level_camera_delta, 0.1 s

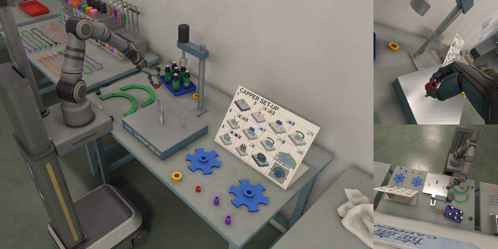R -155 908 1435, 9 100 -3, 91 -10 -41, 14, tips 13 26 104, 21 53 105, 5 53 105. Base. Camera 1082, 1 63 77, 100 -1 0

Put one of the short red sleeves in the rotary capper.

R518499447500522500486t502516494i498491497m500492497 B500500500
